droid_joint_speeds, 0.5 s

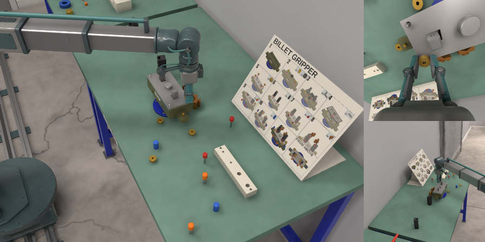R joints 33 91 185 189 0 -91 167, 749 -457 111, 0 0 -100, 34 94 0, 23. Torso joints 678. Base. Camera 273 -1321 1027, 32 61 -73, 89 -46 0

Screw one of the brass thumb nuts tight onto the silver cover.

[0.00, 0.00, 0.000, 0.000, 0.00, 0.00, -0.62, 0.60, 0.000, 0.000, 0.000, 0.000]
